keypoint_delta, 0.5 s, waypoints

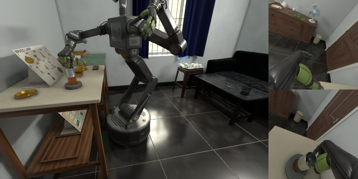R -448 215 833, -4 100 -9, -22 -9 -97, 7, tips 15 30 124, 16 61 124, 7 44 70, -10 41 61, -22 40 57. L 11 -20 677, -79 57 -21, -45 -30 84, 96, tips 15 12 123, 21 -106 124, 4 -106 125, -13 -107 122, -28 -104 102. Base. Camera 1142, 0 42 91, 100 1 0

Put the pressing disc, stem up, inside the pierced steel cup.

R487460517495499493498500508t500504500i500497500m500499502r500500503l501500501 L500500500 B500500500
